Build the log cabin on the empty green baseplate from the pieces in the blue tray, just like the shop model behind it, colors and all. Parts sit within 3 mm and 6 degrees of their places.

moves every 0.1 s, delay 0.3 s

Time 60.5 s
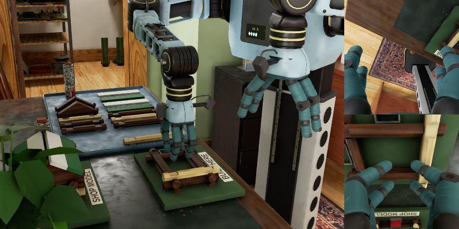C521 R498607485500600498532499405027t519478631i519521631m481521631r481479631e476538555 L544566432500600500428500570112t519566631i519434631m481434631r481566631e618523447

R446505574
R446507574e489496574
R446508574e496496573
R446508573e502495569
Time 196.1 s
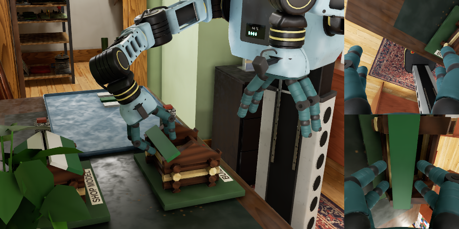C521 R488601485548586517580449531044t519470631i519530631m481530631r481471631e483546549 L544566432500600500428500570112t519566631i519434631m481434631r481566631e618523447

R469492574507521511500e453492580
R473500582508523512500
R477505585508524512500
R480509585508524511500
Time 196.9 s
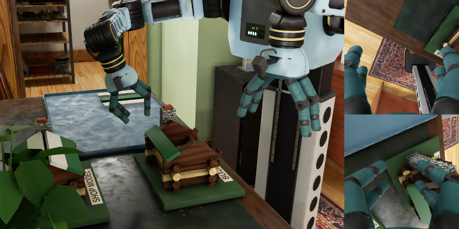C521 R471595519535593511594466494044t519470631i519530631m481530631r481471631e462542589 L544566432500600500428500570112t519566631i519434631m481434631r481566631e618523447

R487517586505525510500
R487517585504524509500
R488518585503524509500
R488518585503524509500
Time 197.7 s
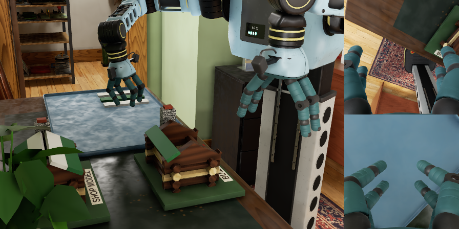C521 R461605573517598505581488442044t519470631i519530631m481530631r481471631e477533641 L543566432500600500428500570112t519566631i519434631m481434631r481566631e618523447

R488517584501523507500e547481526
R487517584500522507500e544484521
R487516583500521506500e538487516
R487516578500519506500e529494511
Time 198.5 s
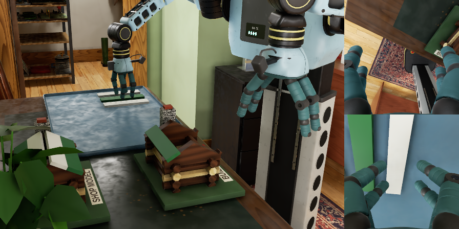C521 R452616627503600500544498410044t519470631i519530631m481530631r481471631e506521661 L543566432500600500428500570112t519566631i519434631m481434631r481566631e618523447

R499504509501502501500
R500502503
hold
hold
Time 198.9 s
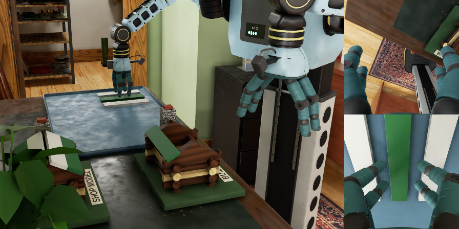C521 R449620641501600499533499406044t519470631i519530631m481530631r481471631e508522662 L543566432500600500428500570112t519566631i519434631m481434631r481566631e618523447

hold
hold
R501500499
R502500498
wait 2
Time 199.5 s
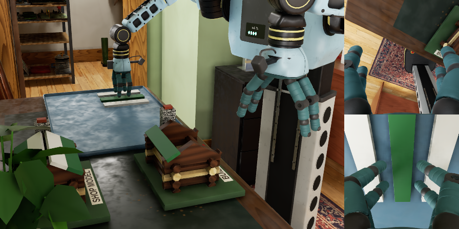C521 R449620642500600500533500405044t519470631i519530631m481530631r481471631e508522662 L543566432500600500428500570112t519566631i519434631m481434631r481566631e618523447

hold
hold
R501506500
R501511500
R501515501
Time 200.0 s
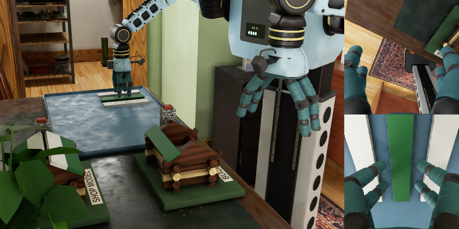C521 R449620642500600500533500405044t519470631i519530631m481530631r481471631e508522662 L543566432500600500428500570112t519566631i519434631m481434631r481566631e618523447

R501515501
R501511501
hold
R501503500
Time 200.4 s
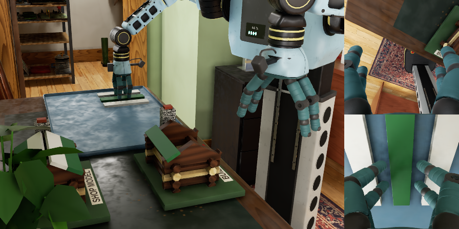C521 R449623642500600500533500405044t519470631i519530631m481530631r481471631e507522661 L543566432500600500428500570112t519566631i519434631m481434631r481566631e618523447

hold
hold
Rt500505500i500495500m500495500r500505500
hold
Rt500505500i500495500
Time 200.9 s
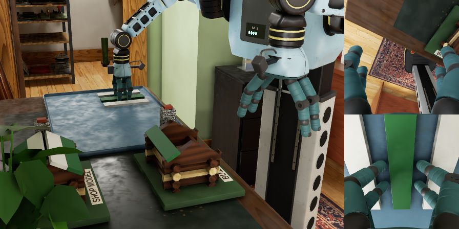C521 R449625642500600500533500405044t519470631i519530631m481529631r481470631e506523661 L543566432500600500428500570112t519566631i519434631m481434631r481566631e618523447

Rt500505500i500495500m500495500r500505500
Rt500505500i500495500m500494500r500505500
Ri500495500r500505500
Rt500502499i500496499m500496499r500503499
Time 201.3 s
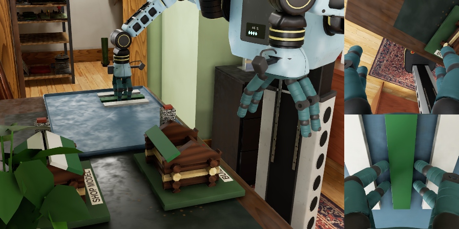C521 R449625642500600500533500406036t519474631i519526631m481527631r481474631e506523661 L544566432500600500428500570112t519566631i519434631m481434631r481566631e618523447

Rt500503498i500494498m500494498r500505498
Rt500503499
hold
Rr500504499
hold
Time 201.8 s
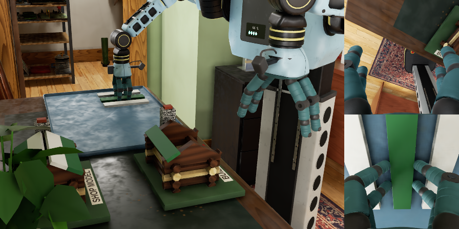C521 R449625641500600500533500406033t519476631i519525631m481526631r481476631e506523661 L544566432500600500428500570112t519566631i519434631m481434631r481566631e618523447

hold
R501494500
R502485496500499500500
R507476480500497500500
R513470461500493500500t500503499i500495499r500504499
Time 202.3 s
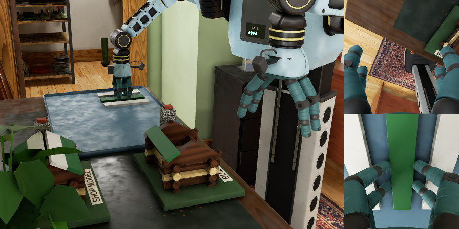C521 R449625642500600500533500405033t519477631i519525631m481525631r481476631e506523661 L543566432500600500428500570112t519566631i519434631m481434631r481566631e618523447

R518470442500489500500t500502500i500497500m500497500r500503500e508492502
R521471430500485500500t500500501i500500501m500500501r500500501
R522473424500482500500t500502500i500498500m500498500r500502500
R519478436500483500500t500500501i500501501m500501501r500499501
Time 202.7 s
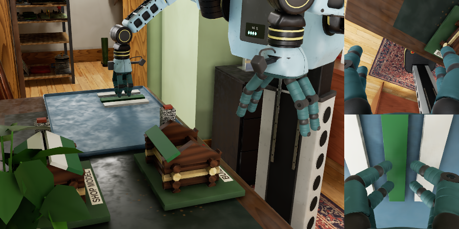C521 R451619637500600500535500406025t519479630i519520630m481521630r481480630e508521662 L543566432500600500428500570112t519566631i519434631m481434631r481566631e618523447

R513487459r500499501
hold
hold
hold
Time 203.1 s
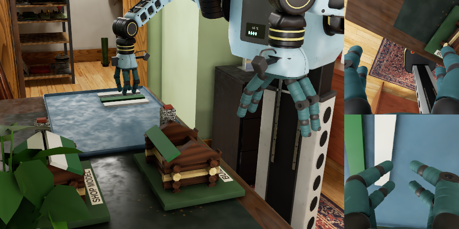C521 R457609614500600501551501414023t519480631i519519630m481519630r481481630e506520661 L543566432500600500428500570112t519566631i519434631m481434631r481566631e618523447

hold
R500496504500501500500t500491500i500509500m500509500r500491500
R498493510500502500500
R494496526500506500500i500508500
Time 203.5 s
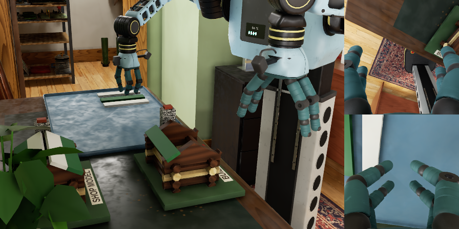C521 R459608609500600500555500417025t519480632i519520631m481521631r481480631e505520660 L543566432500600500428500570112t519566631i519434631m481434631r481566631e618523447

R489504542500510500500
R485516555500513500500
R483525562500514500500e510503504
R484529560500514501500
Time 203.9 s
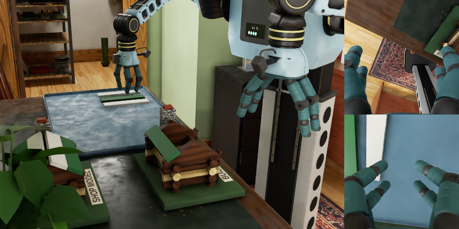C521 R458606612500600500553500415041t519471632i519528631m481528631r481472631e507519661 L543566432500600500428500570112t519566631i519434631m481434631r481566631e618523447

R486529553500512501500
R491525538500509501500
R495520524
R498513512501503501500
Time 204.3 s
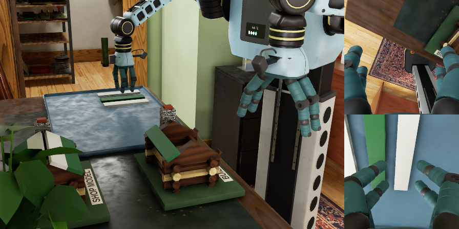C521 R452612630501600500540499408043t519471632i519530631m481529631r481471631e510519662 L543566432500600500428500570112t519566631i519434631m481434631r481566631e618523447

hold
hold
hold
hold
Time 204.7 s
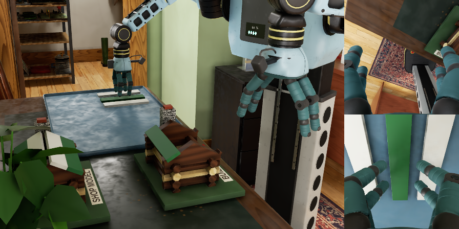C521 R450619640500600499533499406043t519471632i519530631m481530631r481471631e509521662 L543566432500600500428500570112t519566631i519434631m481434631r481566631e618523447

R501506500
R501511500500500499500
R501515500
R501515500
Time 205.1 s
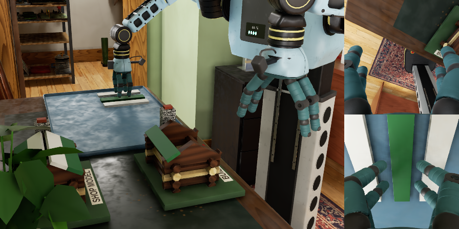C521 R450620641500600500532500405043t519471632i519530631m481530631r481471631e508521662 L543566432500600500428500570112t519566631i519434631m481434631r481566631e618523447

R501511500
hold
hold
Rr500499500
